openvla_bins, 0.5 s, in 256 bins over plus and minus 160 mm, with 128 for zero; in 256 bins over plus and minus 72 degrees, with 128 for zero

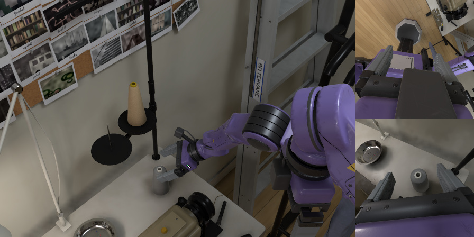R -47 153 1376, -79 38 48, 7 -72 69, 94. L 178 143 658, 0 69 73, -2 -73 69, 94. Camera 1248, 0 -69 -73

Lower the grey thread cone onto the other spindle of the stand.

128 128 130 128 128 128 255 128 128 128 128 128 128 255
